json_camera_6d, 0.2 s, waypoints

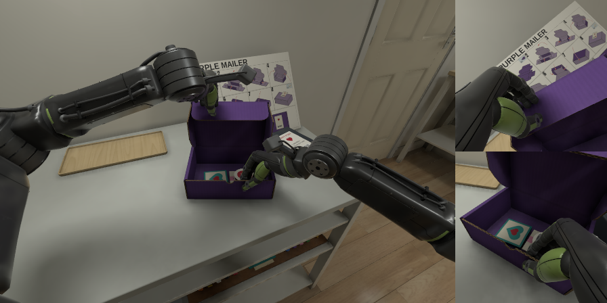R 44 85 554, -52 74 44, -21 -60 77, 0, tips 14 41 124, 18 54 125, 3 51 125, -13 49 122, -28 53 110. L -37 -113 545, 11 48 87, 2 87 -49, 15, tips 16 -32 124, 21 -63 126, 4 -63 125, -13 -65 122, -27 -66 109. Base. Head 13 37. Camera 462, 0 -79 -61
{"right": {"position": [0.044, 0.085, 0.554], "rotation": [-0.830, -0.305, -0.468, -0.211, -0.604, 0.768], "gripper": 0.000, "thumb": [0.014, 0.041, 0.124], "index": [0.018, 0.054, 0.125], "middle": [0.003, 0.051, 0.125], "ring": [-0.013, 0.049, 0.122], "little": [-0.028, 0.053, 0.110]}, "left": {"position": [-0.037, -0.113, 0.545], "rotation": [0.994, -0.067, -0.087, 0.016, 0.873, -0.488], "gripper": 0.015, "thumb": [0.016, -0.032, 0.124], "index": [0.021, -0.063, 0.126], "middle": [0.004, -0.063, 0.125], "ring": [-0.013, -0.065, 0.122], "little": [-0.027, -0.066, 0.109]}, "base": [0.000, 0.000, 0.000], "head": [0.225, 0.653]}

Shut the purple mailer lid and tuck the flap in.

{"right": {"position": [0.044, 0.084, 0.554], "rotation": [-0.825, -0.315, -0.470, -0.207, -0.606, 0.768], "gripper": 0.000, "thumb": [0.016, 0.073, 0.107], "index": [0.020, 0.037, 0.116], "middle": [0.004, 0.042, 0.121], "ring": [-0.012, 0.044, 0.120], "little": [-0.037, 0.051, 0.109]}, "left": {"position": [-0.039, -0.115, 0.548], "rotation": [0.994, -0.040, -0.103, 0.013, 0.969, -0.246], "gripper": 0.019, "thumb": [0.015, -0.030, 0.124], "index": [0.021, -0.063, 0.126], "middle": [0.004, -0.064, 0.125], "ring": [-0.013, -0.065, 0.122], "little": [-0.027, -0.066, 0.109]}, "base": [0.000, 0.000, 0.000], "head": [0.241, 0.660]}
